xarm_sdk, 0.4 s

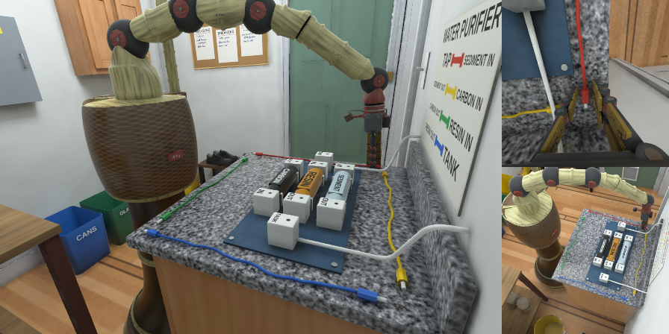R 724 454 22, 8 3 -100, -21 98 1, 28. Base. Camera 955 -460 357, -62 70 -36, 76 64 -6
arm.set_servo_cartesian([724.4, 454.0, 22.1, 179.4, 5.1, -167.9])
arm.set_gripper_position(180)
base.move(0.0, 0.0, 0.0)

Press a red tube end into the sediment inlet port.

arm.set_servo_cartesian([724.1, 454.3, 19.7, 179.5, 5.0, -167.9])
arm.set_gripper_position(0)
base.move(0.1, -0.1, 0.0)
